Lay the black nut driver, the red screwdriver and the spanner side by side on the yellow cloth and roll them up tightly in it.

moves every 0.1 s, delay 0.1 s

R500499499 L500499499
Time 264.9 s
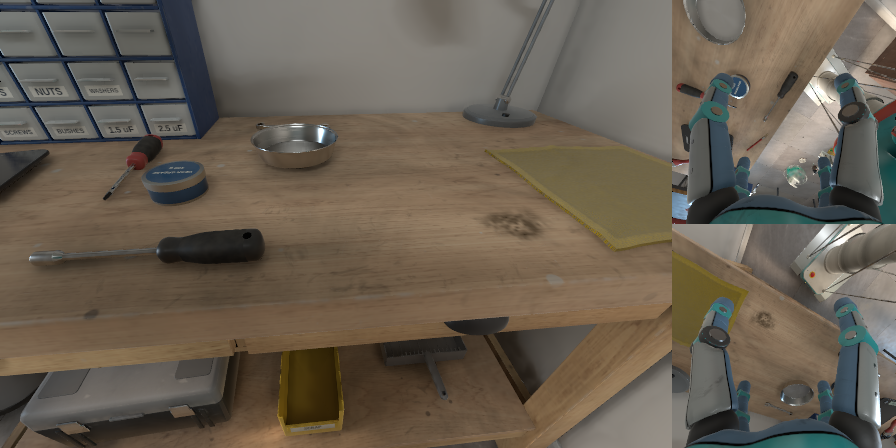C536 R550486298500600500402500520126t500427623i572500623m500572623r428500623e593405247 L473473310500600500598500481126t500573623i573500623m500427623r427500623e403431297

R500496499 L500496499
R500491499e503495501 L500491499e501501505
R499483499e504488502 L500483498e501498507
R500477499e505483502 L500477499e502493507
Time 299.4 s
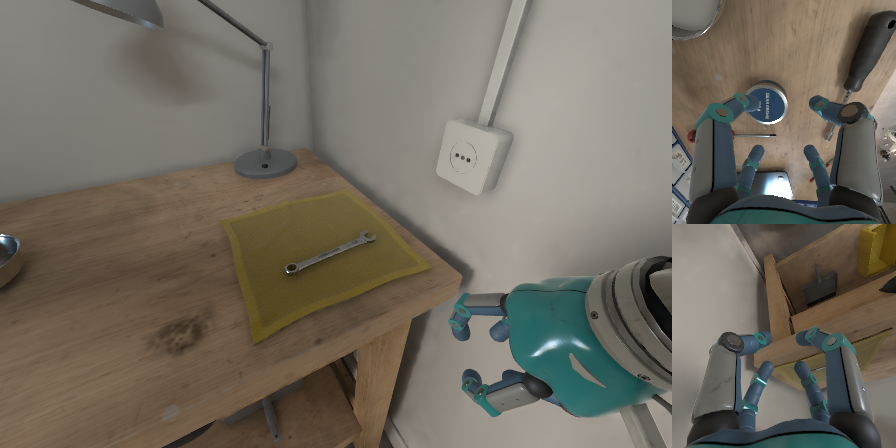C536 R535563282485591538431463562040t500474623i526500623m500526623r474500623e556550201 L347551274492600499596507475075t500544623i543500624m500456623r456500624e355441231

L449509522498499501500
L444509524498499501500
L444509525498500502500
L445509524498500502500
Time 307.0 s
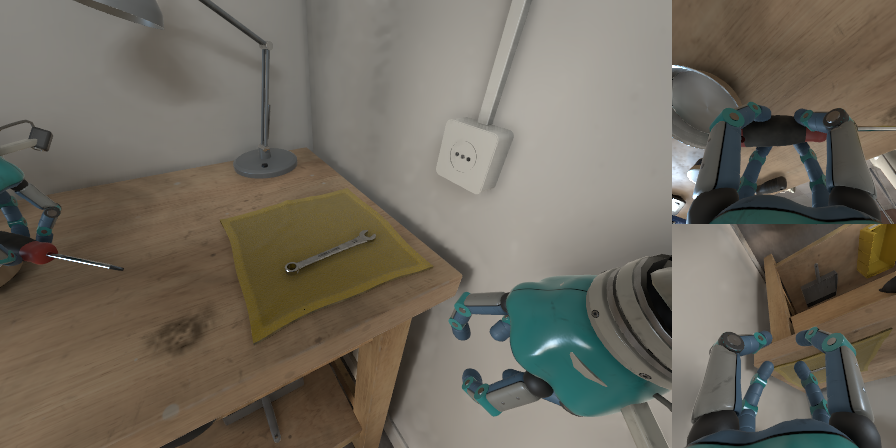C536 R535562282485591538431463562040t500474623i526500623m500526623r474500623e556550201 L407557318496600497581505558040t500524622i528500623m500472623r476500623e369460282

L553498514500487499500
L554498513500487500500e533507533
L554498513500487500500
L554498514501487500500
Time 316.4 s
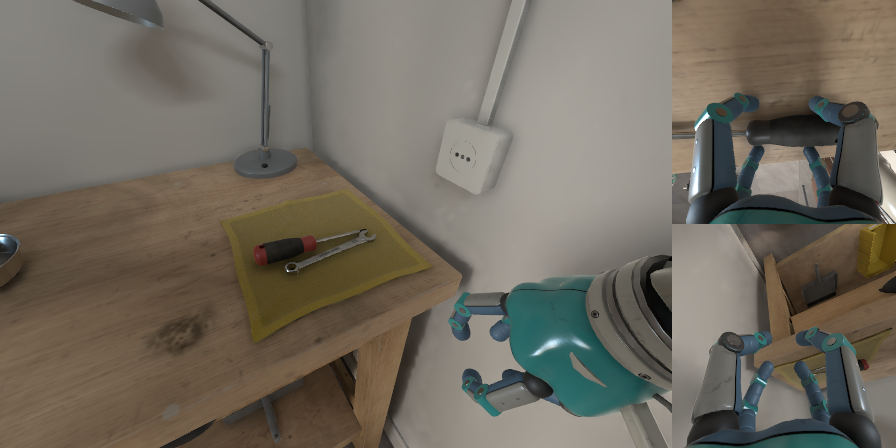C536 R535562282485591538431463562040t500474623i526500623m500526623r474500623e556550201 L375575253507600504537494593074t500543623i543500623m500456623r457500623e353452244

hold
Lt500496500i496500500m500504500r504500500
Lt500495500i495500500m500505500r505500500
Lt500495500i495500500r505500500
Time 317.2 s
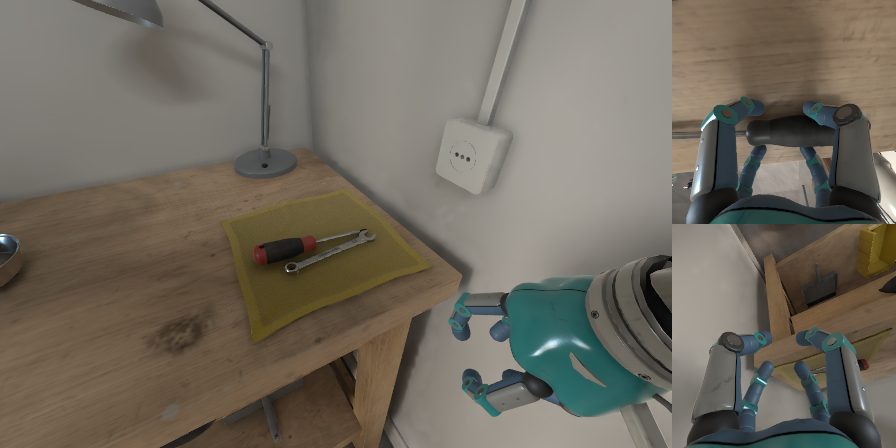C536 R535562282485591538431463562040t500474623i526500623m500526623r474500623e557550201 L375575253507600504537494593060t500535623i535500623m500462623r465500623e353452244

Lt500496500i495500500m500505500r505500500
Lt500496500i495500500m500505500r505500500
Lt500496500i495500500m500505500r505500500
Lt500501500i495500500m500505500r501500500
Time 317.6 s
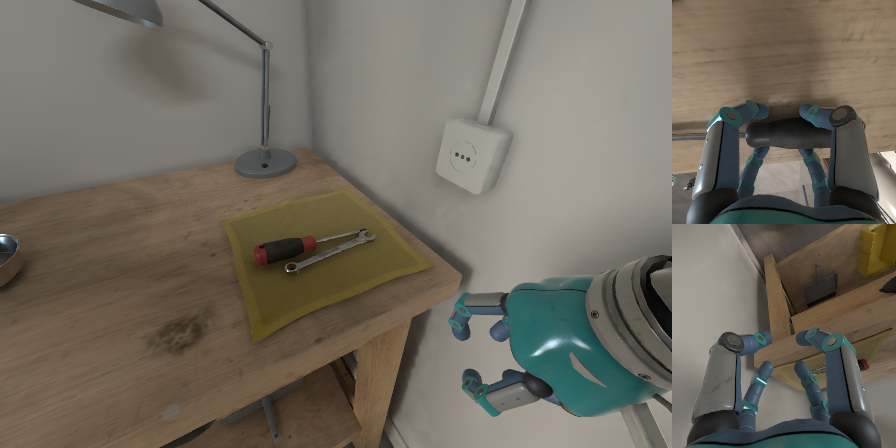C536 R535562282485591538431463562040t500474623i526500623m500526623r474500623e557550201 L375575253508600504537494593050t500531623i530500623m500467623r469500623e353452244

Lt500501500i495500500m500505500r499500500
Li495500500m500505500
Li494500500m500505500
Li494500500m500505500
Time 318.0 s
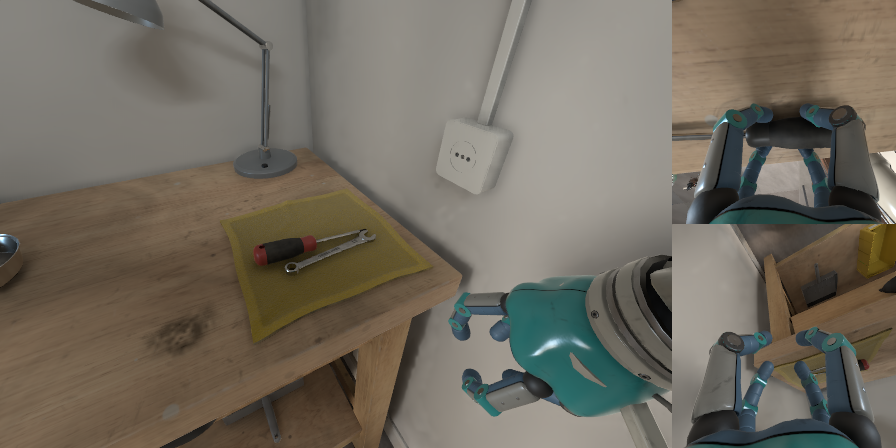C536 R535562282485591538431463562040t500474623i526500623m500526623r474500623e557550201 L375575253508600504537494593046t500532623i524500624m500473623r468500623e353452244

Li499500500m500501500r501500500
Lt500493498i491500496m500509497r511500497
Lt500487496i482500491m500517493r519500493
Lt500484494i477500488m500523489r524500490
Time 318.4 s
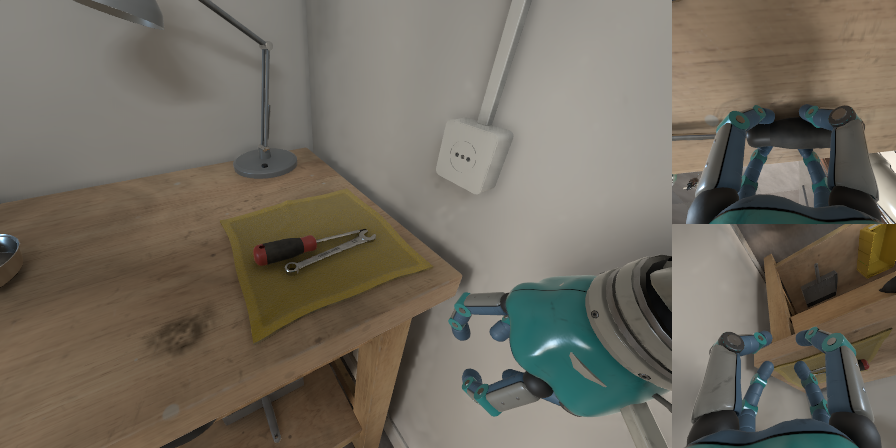C536 R535562282485591538431463562040t500474623i526500623m500526623r474500623e557550201 L375575253508600504537494593041t500529622i522500623m500475623r471500623e353452244

hold
Lm500520490
hold
hold
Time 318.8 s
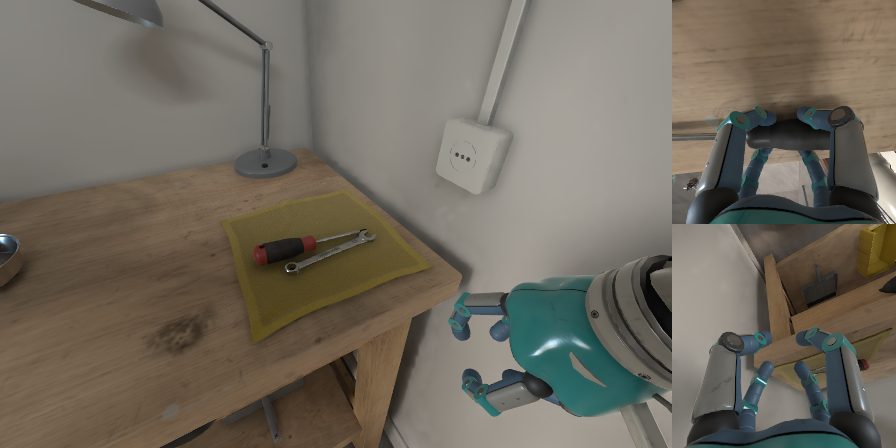C536 R535562282485591538431463562040t500474623i526500623m500526623r474500623e557550201 L375575253508600504537493593039t500528622i521500622m500477622r472500622e353452244

hold
hold
L499498499
hold
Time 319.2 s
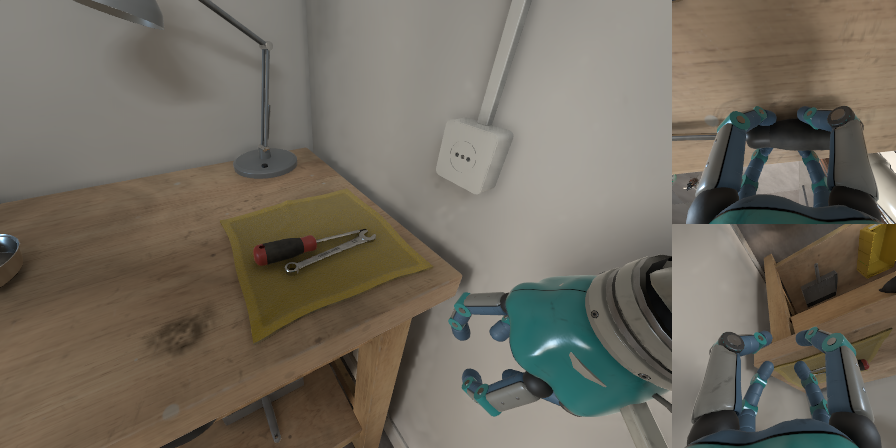C536 R535562282485591538431463562040t500474623i526500623m500526623r474500623e557550201 L375575253508600504537493593039t500528622i521500622m500477622r472500622e353452244

hold
hold
L500490500
L500479500
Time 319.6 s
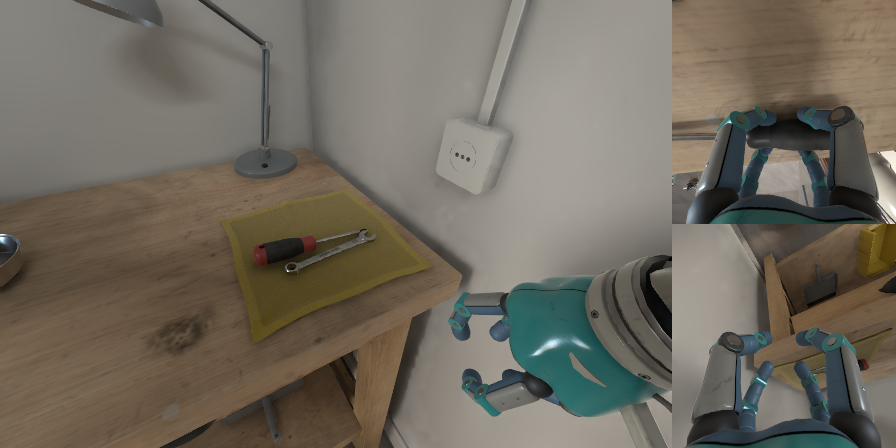C536 R535562282485591538431463562040t500474623i526500623m500526623r474500623e557550201 L375574253508600504537494593039t500528622i521500622m500477622r472500622e353451242

L501467500e506473472
L504459503e510468472
L514464516499500500500
L525475531500500499500
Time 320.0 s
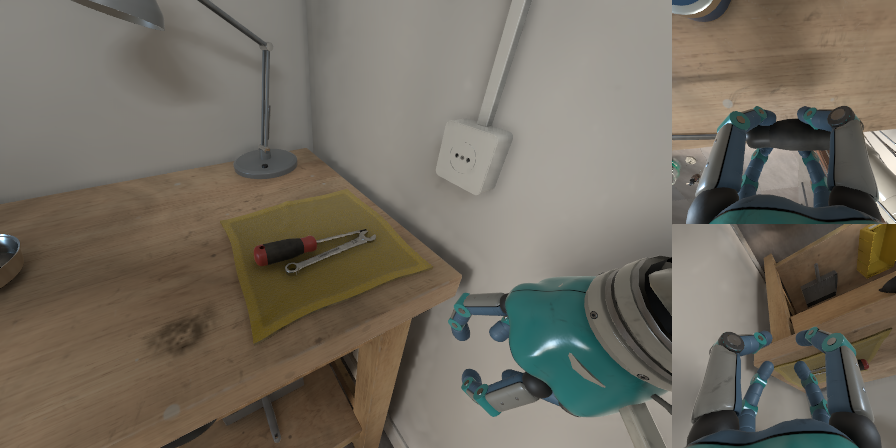C536 R535563282485591538431463562040t500474623i526500623m500526623r474500623e557551202 L377560256507600504537494593038t500528622i521500622m500477622r472500622e356440231

L532487540
L535495543
L539499543500499500500
L542499540
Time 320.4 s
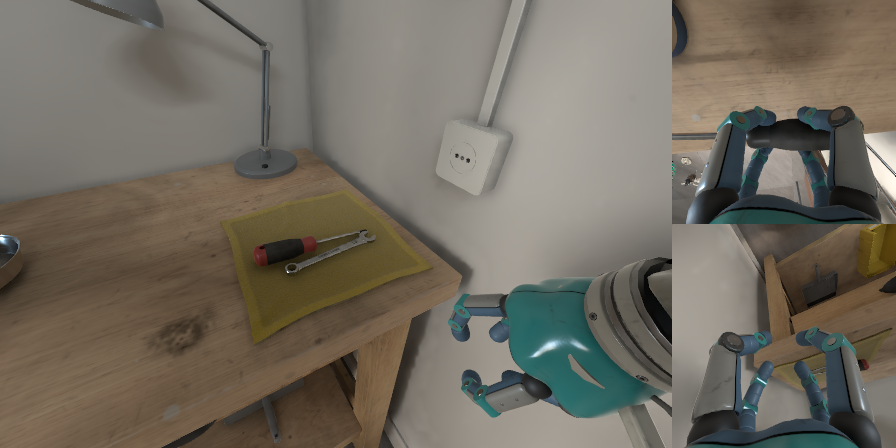C536 R535563282485591538431463562040t500474623i526500623m500526623r474500623e557550201 L392557273508600504537494593038t500528622i521500622m500477622r472500622e354447241

L545499535
L548499530
L550498527
L550498526
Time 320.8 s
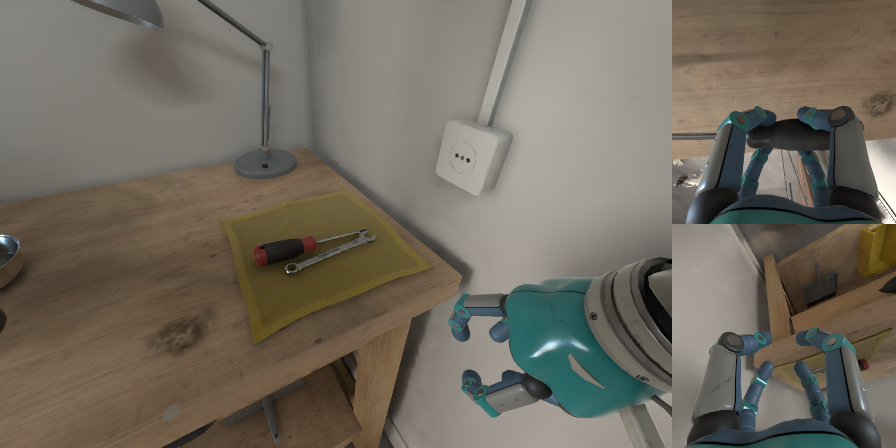C536 R535563282485591538431463562040t500474623i526500623m500526623r474500623e557550201 L412557286508600504536494593038t500528622i521500622m500477622r472500622e357458261

L550498528e522523551
L548499530e528521550
L547499532e531517547
L545498533
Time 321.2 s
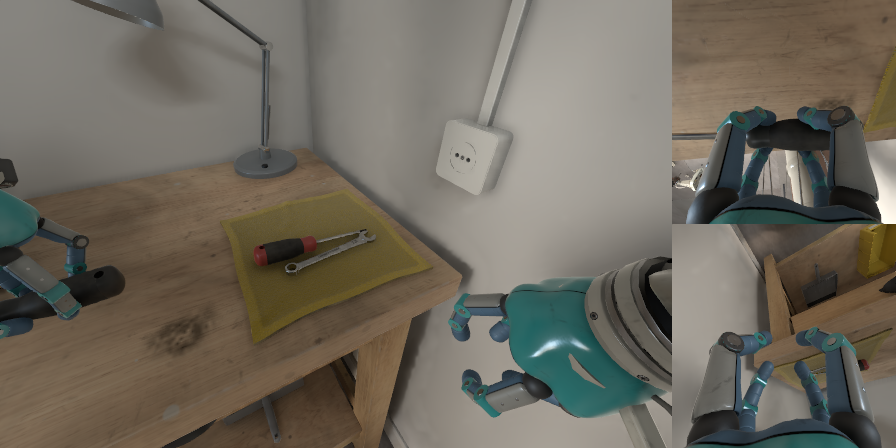C536 R535563282485591538431463562040t500474623i526500623m500526623r474500623e557550201 L433557298508600504536494593038t500528622i521500622m500477622r472500622e368467282

L544497535
L544498535
L545498535
L544498534
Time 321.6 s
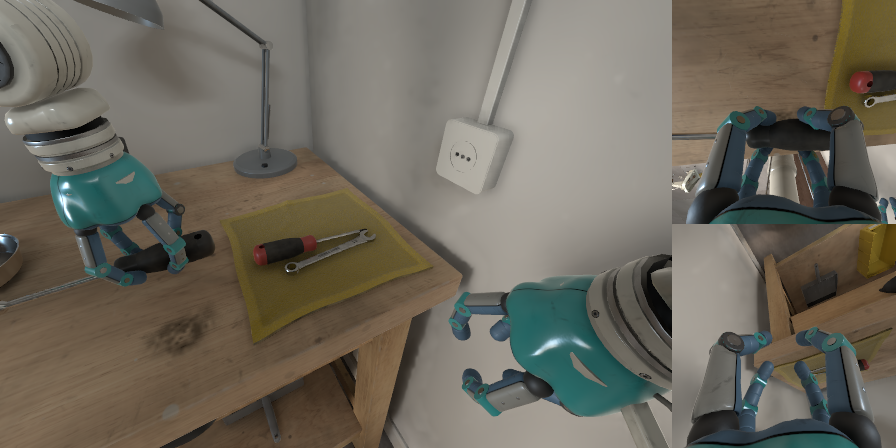C536 R535562282485591538431463562040t500474623i526500623m500526623r474500623e556550201 L453557313507600504536494593038t500528622i521500622m500477622r472500622e384473296

L544498535i480499490m501520491e542507525
L543498534e544506522
L544498535e546507519
L544498535
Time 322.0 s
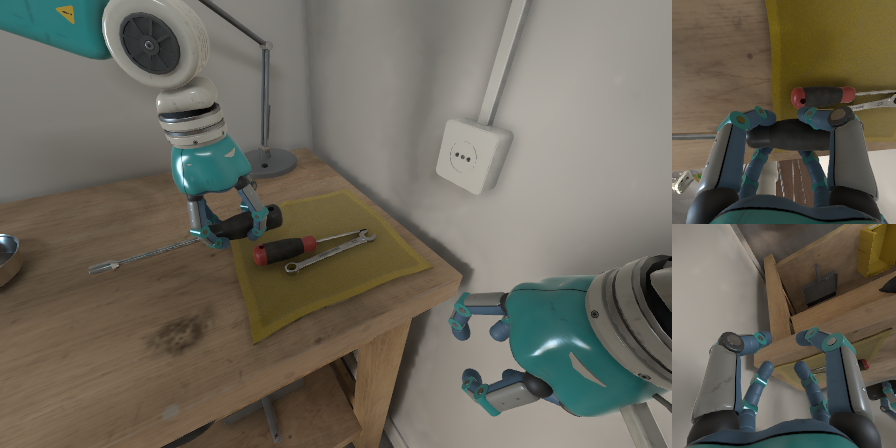C536 R535563282485591538431463562040t500474623i526500623m500526623r474500623e556550201 L472557328507600503536494593038t500528622i521500622m500477622r472500622e404476306

L543497535
L544497535
L544498535
L542500533
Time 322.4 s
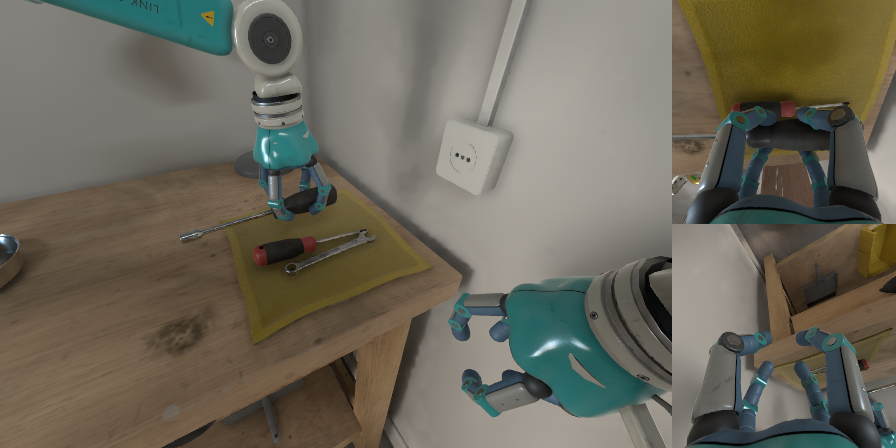C536 R535563282485591538431463562040t500474623i526500623m500526623r474500623e557550201 L492557343507600503537494593038t500528622i521500622m500477622r472500622e427481309

L533508527501499499500
L523516519i480499490m501520491r521499491
L510518510i480499490m501520491r521499491
L503516503i480499490m501520490r521499491
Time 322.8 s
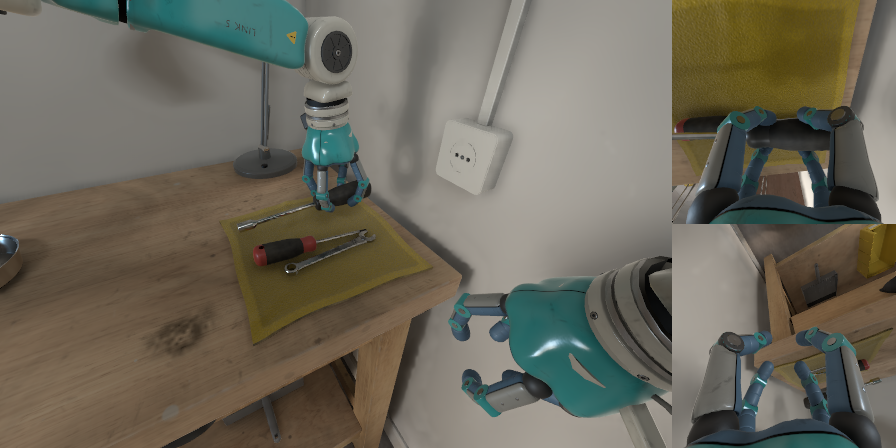C536 R535563282485591538431463562040t500474623i526500623m500526623r474500623e556550201 L503563351508600503536494593038t500528622i521500622m500477622r472500622e444487306

L499508501i480499490m501520490r521499491
Li480499490m501520490r521499491
Li480499491m501520491r521499492
L499499499i480499491m501520491r521499492
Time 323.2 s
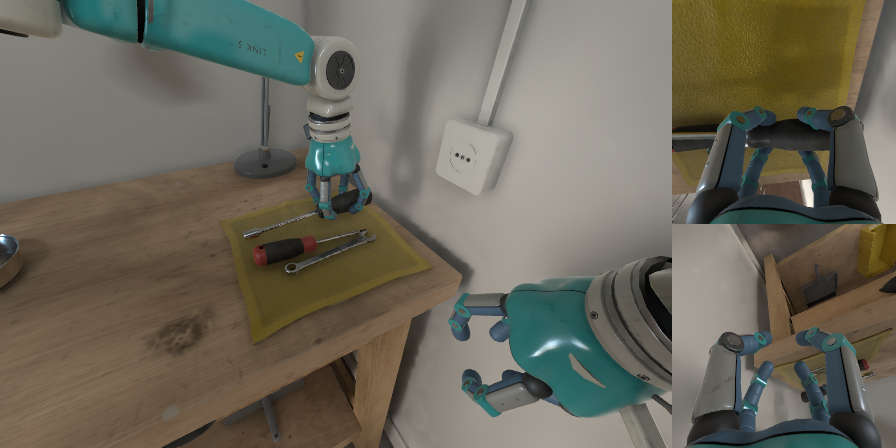C536 R535563282485591538431463562040t500474623i526500623m500526623r474500623e556550201 L503566351508600504536493593038t500528622i521500622m500477622r472500622e445488306

L499499499500500501500i480499491m501520491r521499492
Li480499490m502520490r521499491
L500502499i480499490m502520490r521499491
L500510499i480499490m502520490r521499491
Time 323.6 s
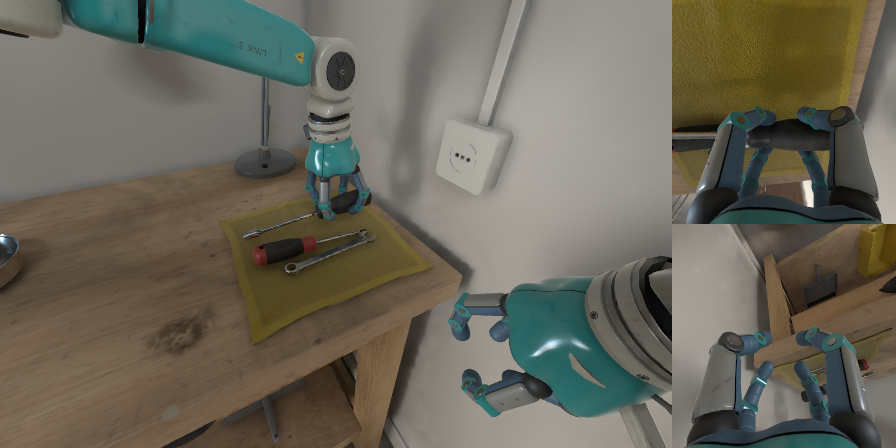C536 R535563282485591538431463562040t500474623i526500623m500526623r474500623e556550201 L503566351508600504536493593038t500528622i521500622m500477622r472500622e445489306

L500514499i480499490m502520490r521499491
L500512499i480499490m502520491r521499492
L500509500i480499490m502520491r521499492
L500509499i480499490m502520490r521499491
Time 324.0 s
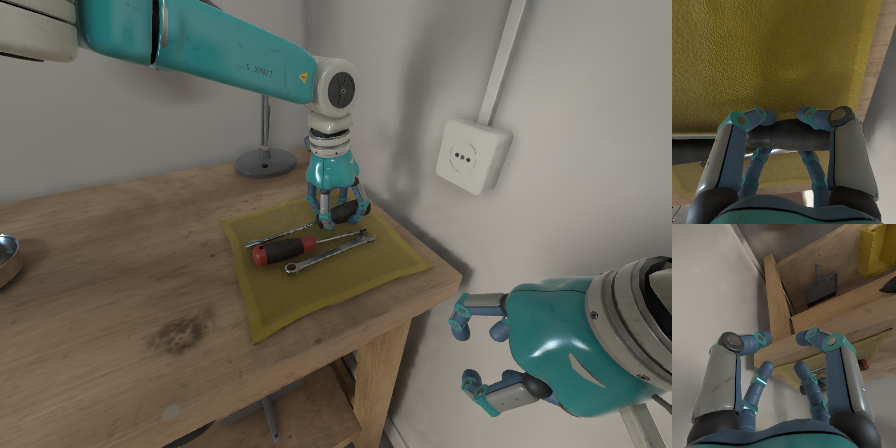C536 R535563282485591538431463562040t500474623i526500623m500526623r474500623e556550201 L503572351508600504536494593038t500528622i521500622m500477622r472500622e448492304

L500506499t500493498i490499496m501510496r511499497
L500502499t500501500i499500500m500501500r501500500
L500499499t500501500i501500500m500499500r499500500
Lt500502500i502500500m500498500r498500500
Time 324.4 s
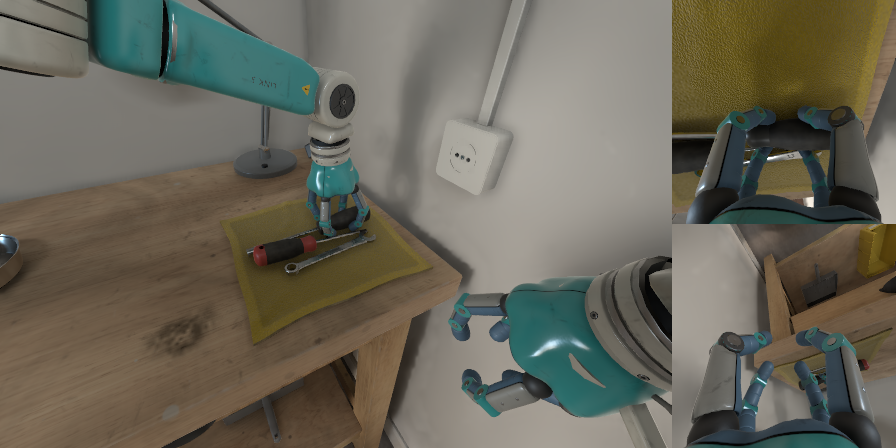C536 R535563282485591538431463562040t500474623i526500623m500526623r474500623e556550201 L503574351508600504536494593042t500530622i522500623m500475623r470500623e449494303

Lt500503500i503500500m500497500r497500500
Lt500506500i510500500m500492500r495500500
Lt500507501i514500500m500490500r494500500
Lt500504501i513500500m500490500
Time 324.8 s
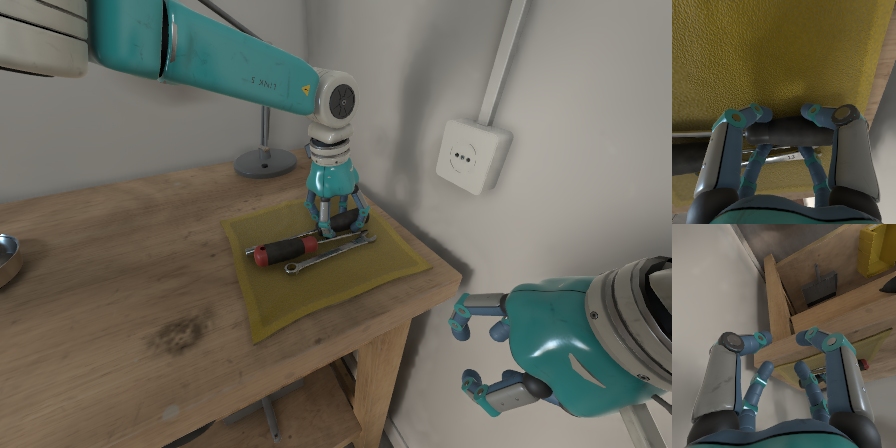C536 R535563282485591538431463562040t500474623i526500623m500526623r474500623e556550201 L503574351507600504536494593054t500536622i531500623m500469623r465500623e449494303

Lt500499501i506500500m500491500r499500500
Lt500498500i501500500
hold
Li499500500
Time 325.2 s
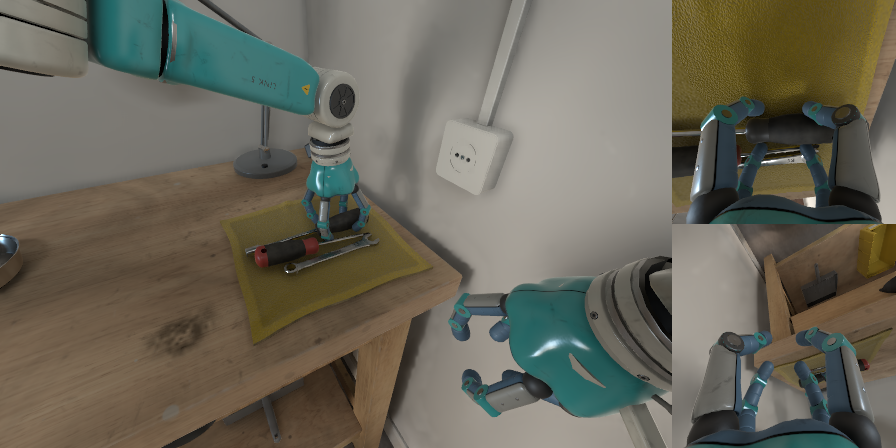C536 R535563282485591538431463562040t500474623i526500623m500526623r474500623e556550201 L503574351507600504536494593060t500535623i537500623m500462623r464500623e449494303

Li499500500m500499500
hold
Lm500500501
L500495499m500501501
L500488499
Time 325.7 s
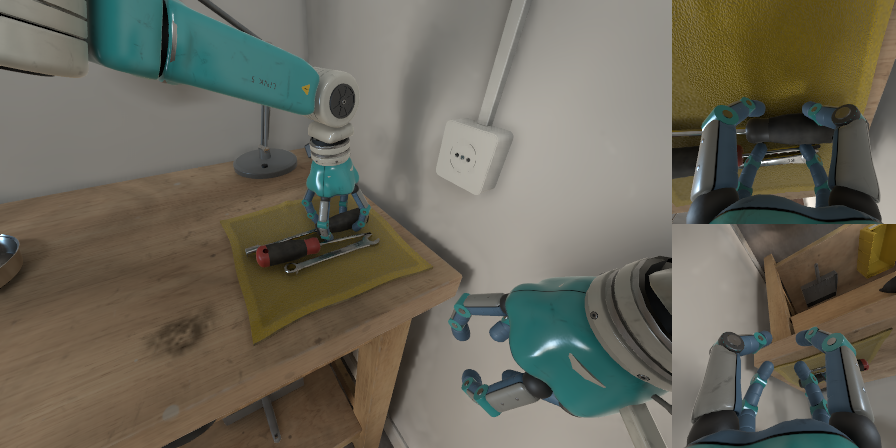C536 R535563282485591538431463562040t500474623i526500623m500526623r474500623e556550201 L503574351507600504536494593060t500535623i536500623m500462623r464500623e449493303

L500477499m500502500
L500466499m500502500
L499462491500502500500t500495500i495500500m500509500r504500500
L498466477499504501500m500506500
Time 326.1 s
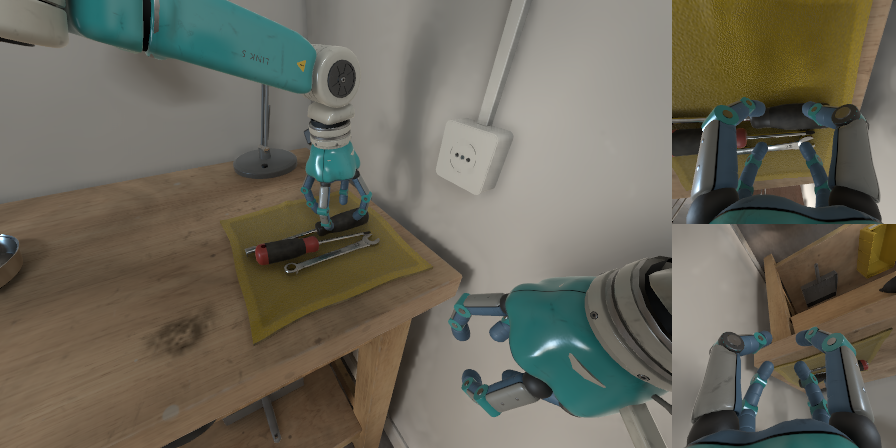C536 R535563282485591538431463562040t500474623i526500623m500526623r474500623e556550201 L503564351507600504536493593058t500535623i535500623m500464624r464500623e443486307

L496476463499506501500t500495500i495500500m500506499r504500500
L494489451499509502500t500495500i495500500m500505499r504500500
L494497444499510502500i495500500m500504500r504500500
L494500442499510502500r504500500
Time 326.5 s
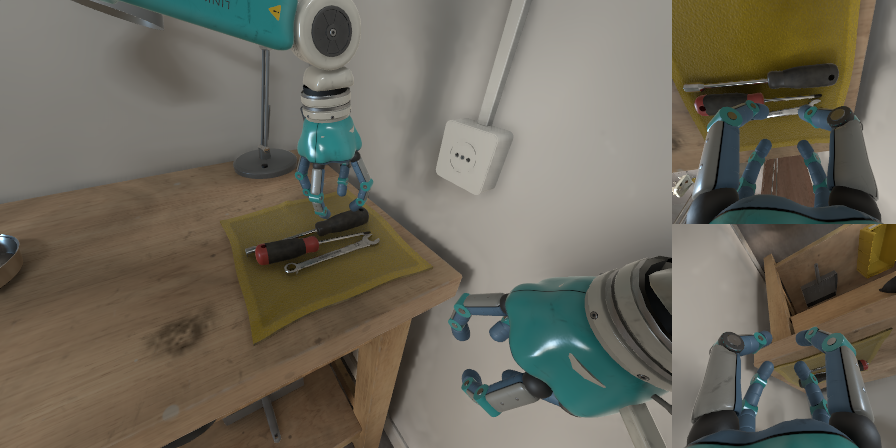C536 R535563282485591538431463562040t500474623i526500623m500526623r474500623e557550201 L500556334506600503546495589044t500528623i529500623m500471623r469500623e431479309

L494500442499510502500t500498499i497500499m500503499
L494500442499511503500t500493498i490500497m500510497r509500498
L495499443499511503500t500500501i501500500m500501500r501500500
L495499443498510503500t500502501i502500501m500498501
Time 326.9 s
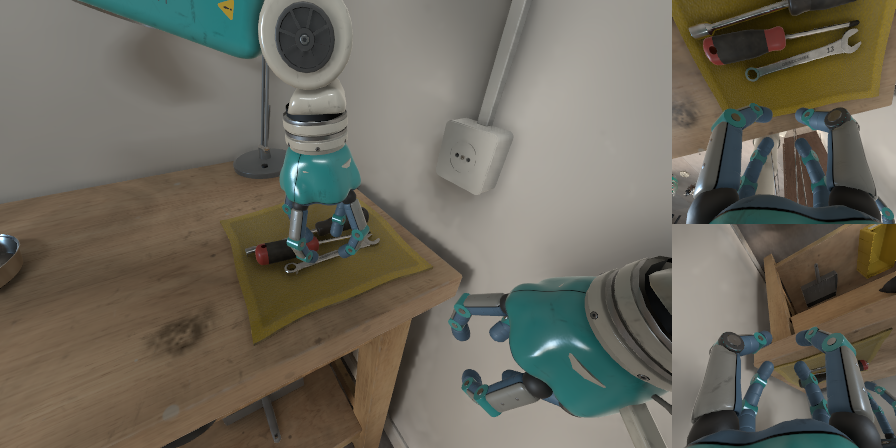C536 R535563282485591538431463562040t500474623i526500623m500526623r474500623e557550201 L497556309503600502559497581032t500523622i523500622m500477622r475500622e427478310

L495499450498509502500
L496499462499507502500r499500501e507500500
L497499477500504501500i501500500e506499500
L499499490e503499500
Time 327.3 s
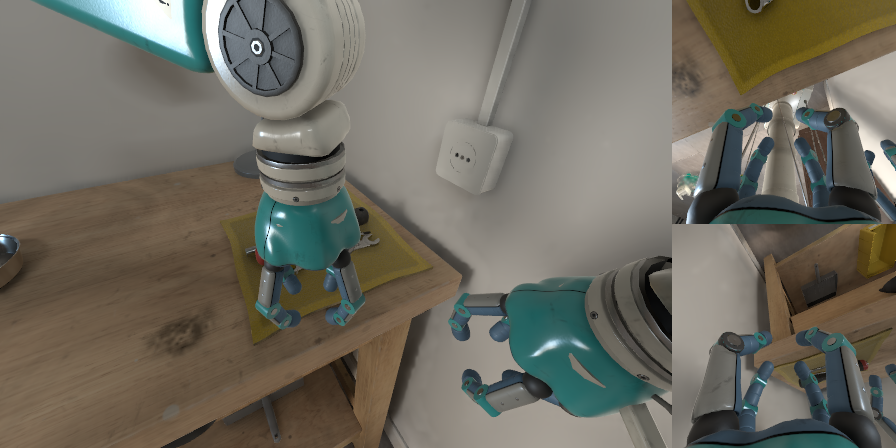C536 R535563282485591538431463562040t500474623i526500623m500526623r474500623e557550201 L494556291500600500568500573039t500526623i526500623m500474623r473500623e429478310

hold
hold
B500500501
B502500508
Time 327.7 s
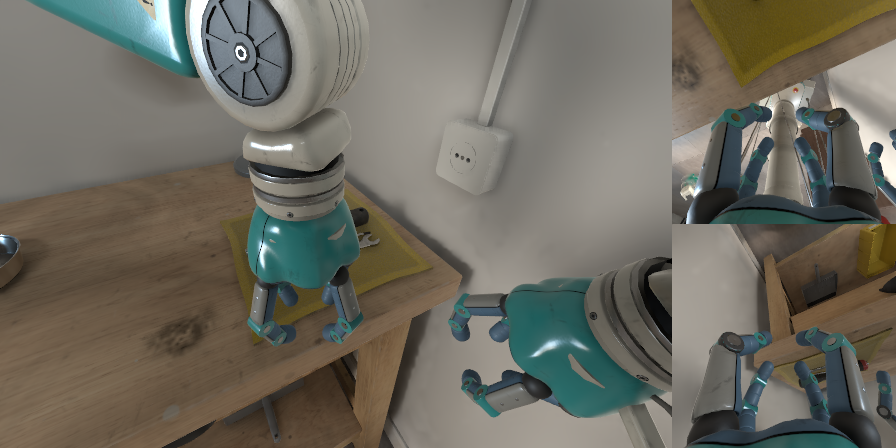C536 R535563282485591538431463562040t500474623i526500623m500526623r474500623e557550201 L494556289500600500569500573039t500526623i527500623m500474623r473500623e429478310

B504500523
B507501541
R499499500 B509502555
B511503563
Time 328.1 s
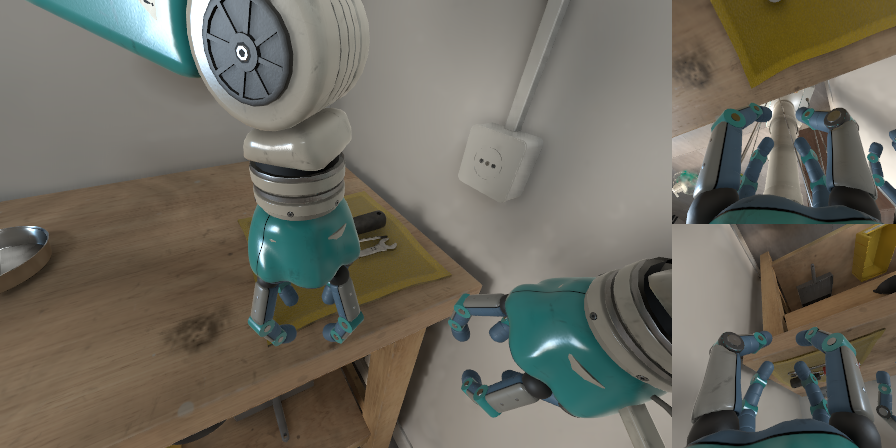C536 R535563282485591538431463562040t500474623i526500623m500526623r474500623e557551201 L494556290500600500569500573039t500526623i527500623m500474623r473500623e429478310

R499499501 L499499500 B512504567
L499499500 B512506565
B511508557
B510509545
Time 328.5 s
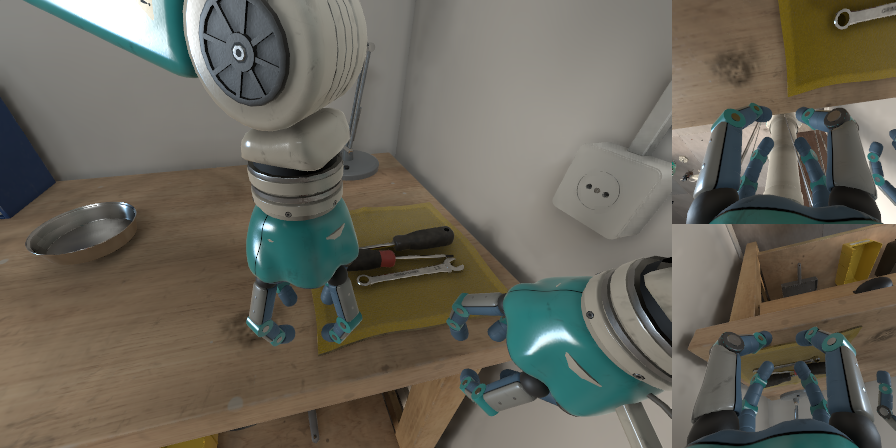C536 R535563282485591538431463562040t500474623i526500623m500526623r474500623e556550202 L494556290500600500569500573039t500526623i527500623m500474623r473500623e428478310

B508511530
L501499500 B504512516
R501499499
L501498498
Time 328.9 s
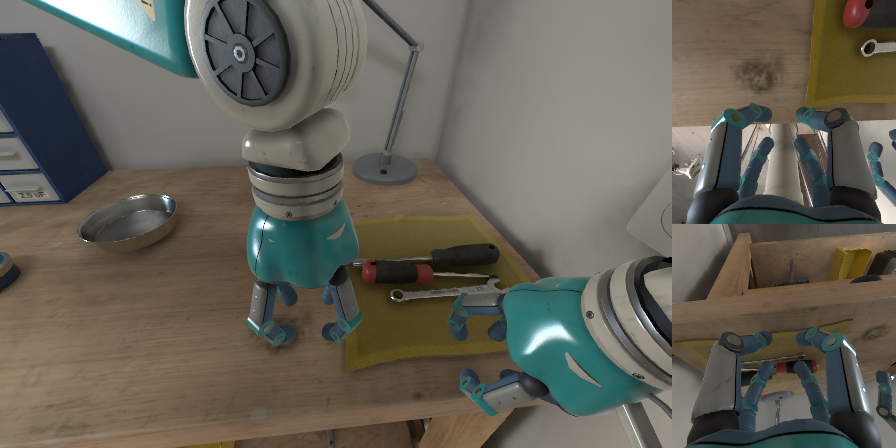C536 R535563282485591538431463562040t500474623i526500623m500526623r474500623e556550201 L494556289500600500569500573039t500526623i527500623m500474623r473500623e428478309

hold
hold
hold
R503499501 L503500500 B500500500
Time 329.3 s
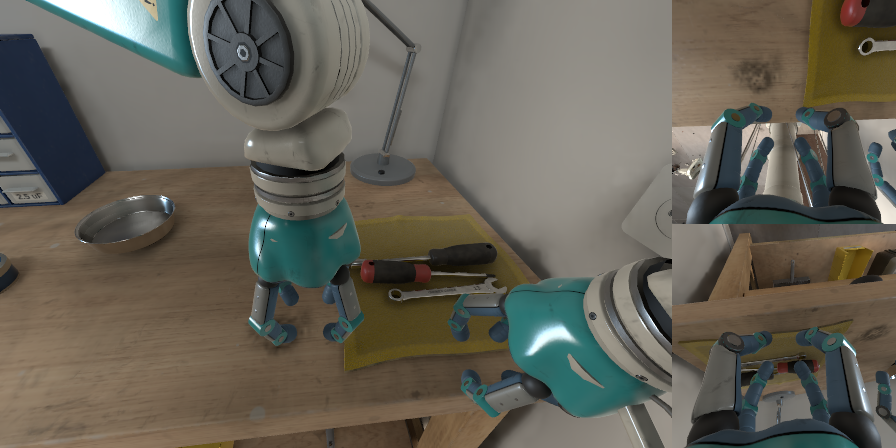C536 R535563282485591538431463562040t500474623i526500623m500526623r474500623e557550201 L494556290500600500569500573039t500526623i527500623m500474623r473500623e429478310

R517500505498500497500 L517507498502500500500
R532501511497500495500 L533516498504500500500
R540501512496500494500 L541519496505500501500
R540500511496500493500 L538517495505500501500
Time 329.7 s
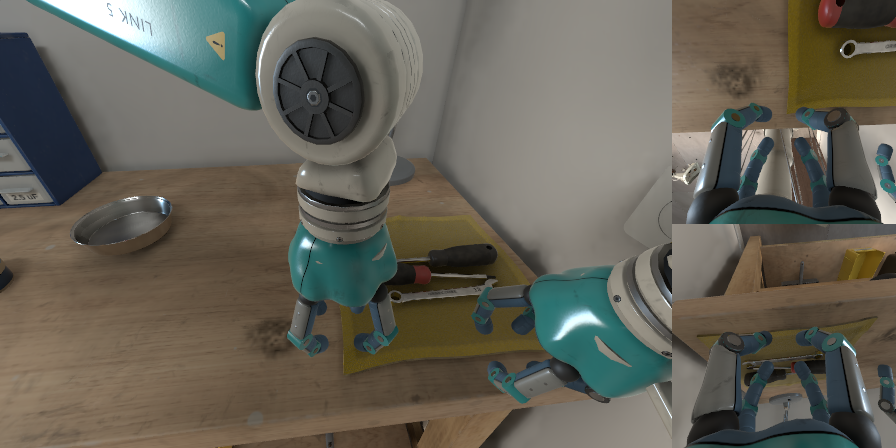C536 R547564285491594534429470564040t500474623i526500623m500526623r474500623e562551206 L506562289500600505569497573039t500526623i527500623m500474623r473500623e441483308

R540501513496500493500 L523510498
R537501513496500494500
R523500508498501496500 L500499501
hold
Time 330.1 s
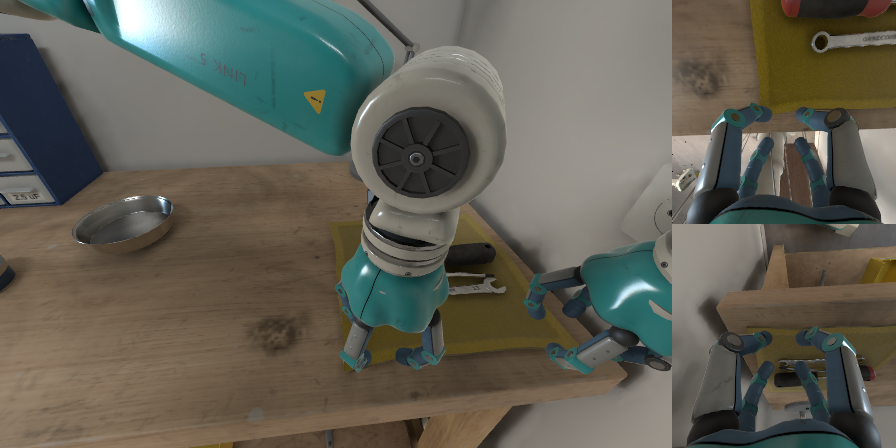C536 R561564290498596529427479565040t500474623i526500623m500526623r474500623e570550213 L512564288499600507568495573039t500526623i527500623m500474623r473500623e448485306

R500498499500500499500
hold
R500499499
R500500499 L500500499
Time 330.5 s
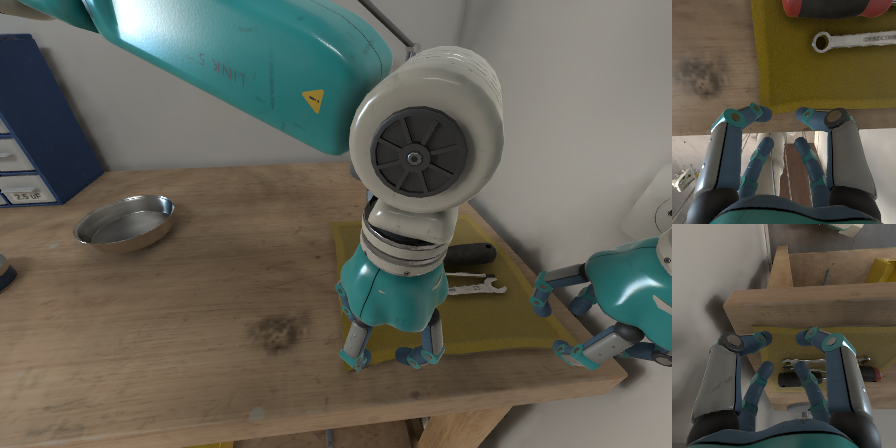C536 R562564290499596529427480565040t500474623i526500623m500526623r474500623e571550213 L512564288499600507568495573039t500526623i527500623m500474623r473500623e447485306

R500504501498500500500 L500504499
R500510504496500500500 L500510499499500500500
R500517508493500500500 L501517501
R499521510491500500500 L501522502498500499500
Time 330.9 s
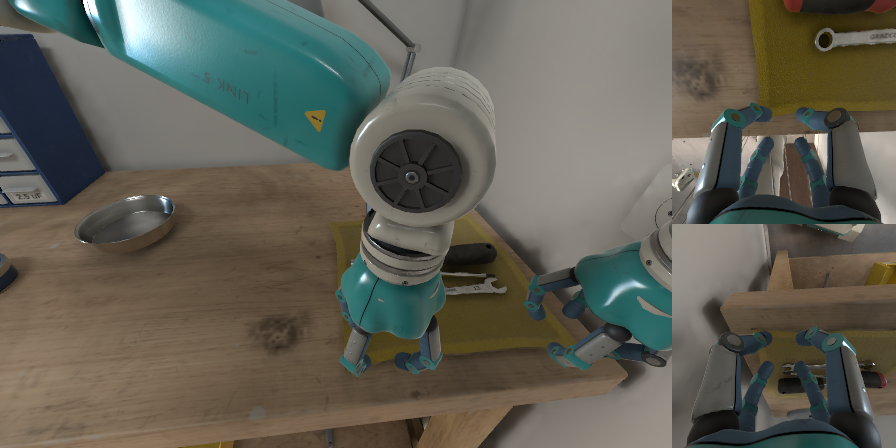C536 R562569292499597523427484566040t500474623i526500623m500526623r474500623e571549216 L512569289499600506568496573039t500526623i527500623m500474623r473500623e448488305

R499519507492500499500 L500521500
R499515503494500499500 L499517499499500500500
R500511500496500500500 L499513499
R500507499497500500500 L500509500
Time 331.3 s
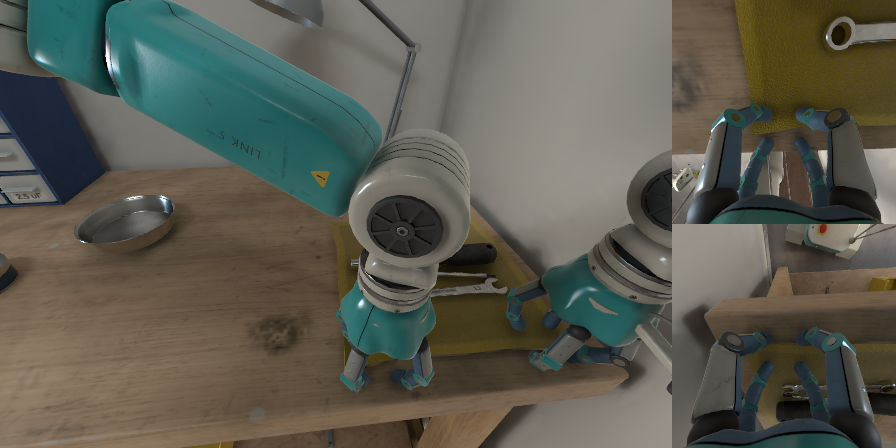C536 R562576294500599513427491568039t500474623i526500623m500526623r474500623e571548220 L512576289500600504568497573039t500526623i527500623m500474623r474500623e448493304

R500504500
R500503500 L499505500499500500500r499500501
Rt500498500 L499503500t500501501m500499501
R500502500t500503500i497500500m500496500r504500500 L499502500t500497501i497500501m500503501r503500501
